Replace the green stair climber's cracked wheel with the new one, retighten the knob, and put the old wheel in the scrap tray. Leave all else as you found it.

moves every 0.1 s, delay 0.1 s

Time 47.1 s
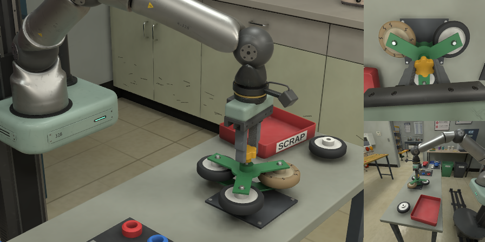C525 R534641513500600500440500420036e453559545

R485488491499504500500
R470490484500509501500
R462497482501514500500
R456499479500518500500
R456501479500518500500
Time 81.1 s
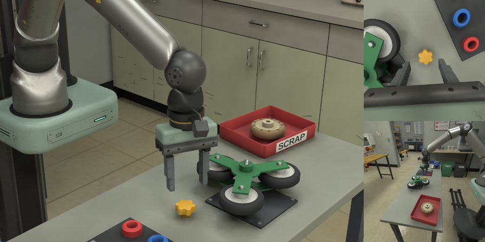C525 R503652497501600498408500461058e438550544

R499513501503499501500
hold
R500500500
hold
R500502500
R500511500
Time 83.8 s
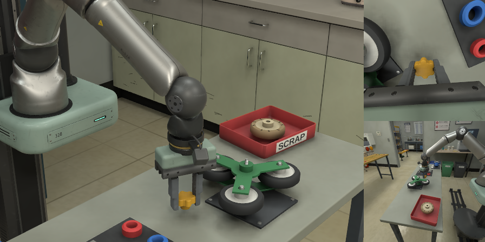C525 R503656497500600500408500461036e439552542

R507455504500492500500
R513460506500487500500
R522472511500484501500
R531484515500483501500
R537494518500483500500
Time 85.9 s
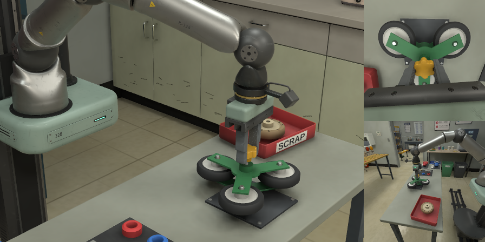C525 R535643513500600500441500419036e455559547

R500503500500515500500
R500502500500531500500
R500503500500544500500
R500503500500551500500
R500503500500554500500
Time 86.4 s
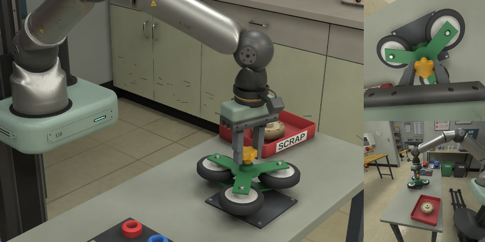C525 R535643513500600500405500468036e457557550

R500503500500556500500
R500503500500556500500
R500503500500555500500
R500503500500555500500
R500503500500556500500
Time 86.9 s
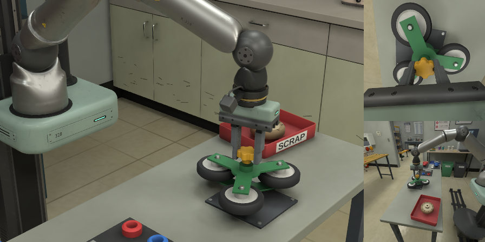C525 R534643513500600500424500565036e461555556

R500503500500556500500
R500503500500555500500
R500503500500555500500
R500503500500556500500
R500503500500556500500
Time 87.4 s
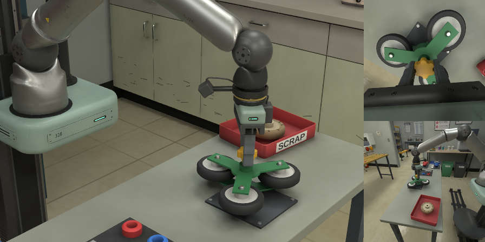C525 R534643513500600500517500599036e465554562

R500503500500556500500
R500503500500555500500
R500503500500555500500
R500503500501556500500
R500503500501556500500
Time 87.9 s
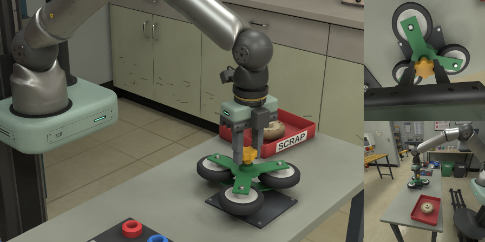C525 R535643513500600500594500535036e469554568

R500503500500555500500
R500503500500555500500
R500503500500556500500
R500503500500556500500
R500503500500556500500
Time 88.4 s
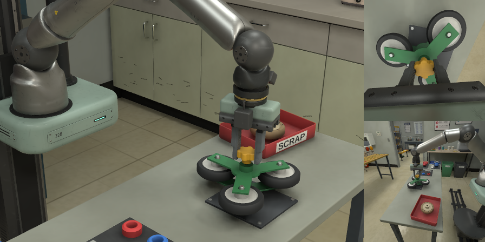C525 R535643513500600500578500438036e474556574

R500503500500556500500
R500503500500555500500
R500503500500555500500
R500503500500556500500
R500503500500554500500
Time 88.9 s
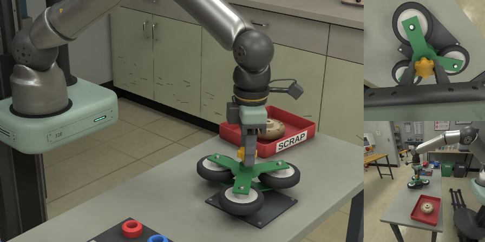C525 R535643513500600500486500401036e479559579

R500503500500543500500
R500503500500531500500
R500503500500517500500
R500502500500506500500
hold
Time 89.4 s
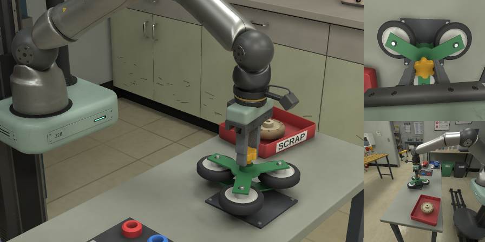C525 R535643513500600500441500419036e481560581

hold
R500503500500500500514
hold
hold
hold
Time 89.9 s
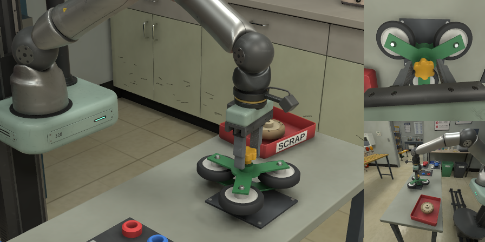C525 R535644513500600500441500419050e481561581

R500499500500493500500
R500499500500479500500
R500500500500465500500
R500500500500455500500
R500500500500449500500
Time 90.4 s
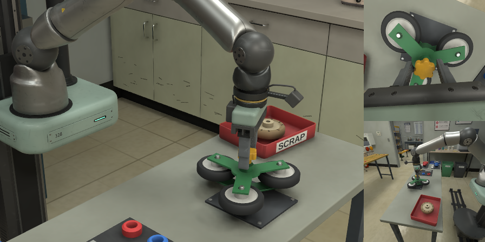C525 R535644513500600500485500401050e479559579

R500500500500447500500
R500500500500447500500
R500499500500447500500
R500499500501447500500
R500500500501447500500
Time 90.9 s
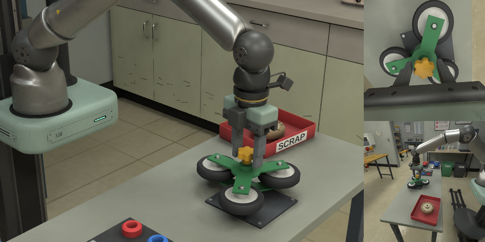C525 R535643513500600500576500435050e474556573

R500500500500446500500
R500500501500446500500
R500500500500447500500
R500500499500447500500
R500500500500447500500
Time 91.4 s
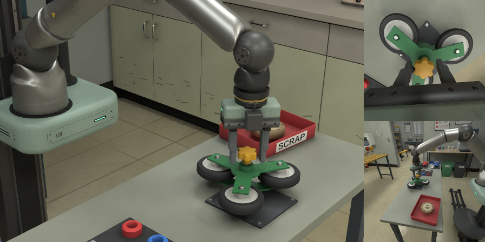C525 R535643513500600500595500530050e470555568

R500500500501447500500
R499500500501447500500
R500500500500447500500
R500500501500447500500
R500500501500447500500
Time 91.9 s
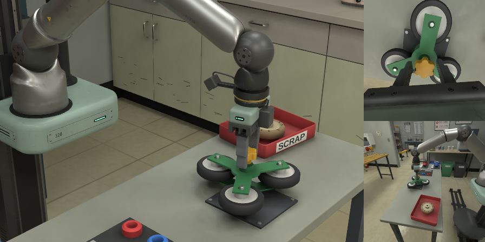C525 R535643513500600500526500597050e465554562

R500500500500447500500
R500500500500446500500
R500500500500446500500
R500500500500447500500
R500500500501447500500
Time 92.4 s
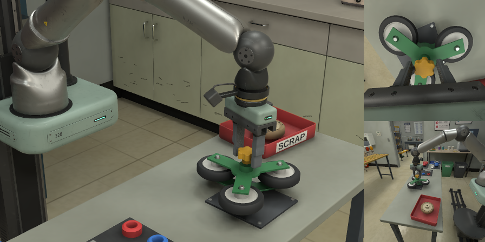C525 R535643513500600500431500573050e461555556

R500500499501447500500
R500499499500447499500
R500499501500447499500
R500500501500447500500
R500501500500447500500
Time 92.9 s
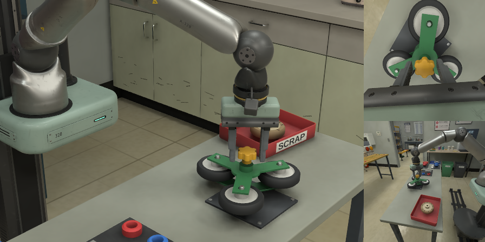C525 R535643513500600500402500481050e457557550

R500500499500451500500
R500500500500458500500
R500500500500468500500
R500500500500478500500
R500500500500488500500
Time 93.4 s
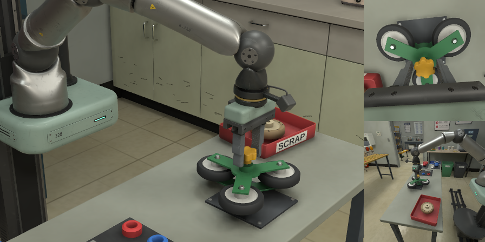C525 R535643513500600500438500422050e454559546

hold
hold
R500500500500500500460
R500500500500500500460
R500500500500500499462
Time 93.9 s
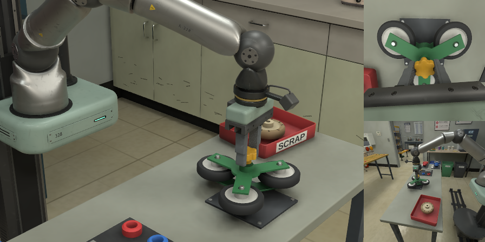C525 R535643513500600500441500419036e454559546

hold
R500500500500503500500
R500500500500516500500
R500500500500530500500
R500500500500543500500
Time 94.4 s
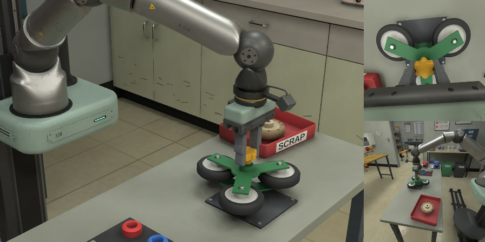C525 R535643513500600500424500435036e455559547

R500500500500551500500
R500500500500554500500
R500500500500555500500
R501500500500555500500
R501500500500555500500
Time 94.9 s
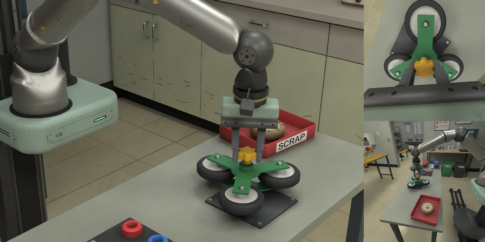C525 R535643513500600500405500530036e459556553

R501500500500554500500
R501500500500554500500
R501500500500555500500
R501500500500555500500
R501500500500554500500
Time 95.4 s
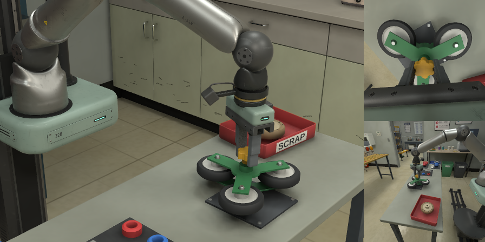C525 R534643513500600500477500597036e463554559

R501500500500554500500
R501500500500555500500
R501500500500555500500
R501500500500555500500
R501500500500555500500
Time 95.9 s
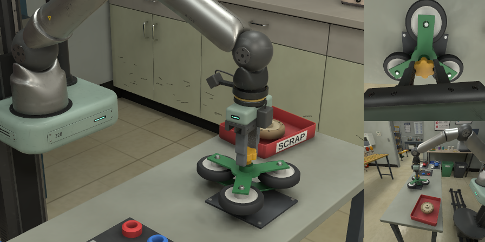C525 R535643513500600500572500569036e467554565

R501500500500554500500
R501500500500554500500
R501500499500555500500
R501500499500555500500
R500500499500554500500
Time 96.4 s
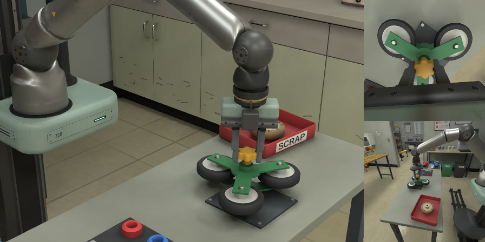C525 R535643513500600500596500473036e472555571

R500500500501554500500e511505512
R500500500501555500500
R500500500500555500500
R500500500500555500500
R500500500500555500500
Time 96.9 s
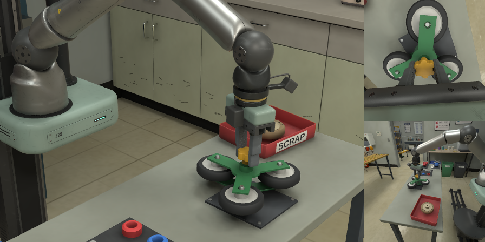C525 R535643513500600500536500407036e476557576

R500500500500555500500
R500500500500552500500
R500500500500542500500
R500500500500530500500
R500500500500516500500
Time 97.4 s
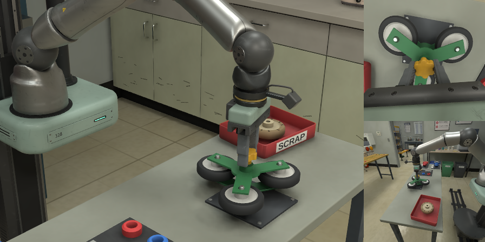C525 R535643513500600500445500416036e481560581

hold
R500500500500501500500
hold
hold
R500500500500500500514
hold
